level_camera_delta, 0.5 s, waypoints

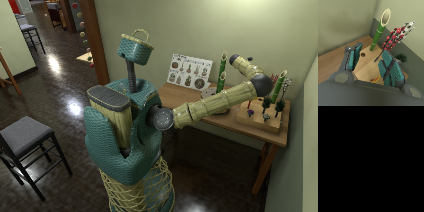R 714 751 1388, 80 59 13, 15 1 -99, 56. Base. Camera 1020, -2 59 80, 100 3 0

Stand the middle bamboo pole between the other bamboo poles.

R636511542499573497500
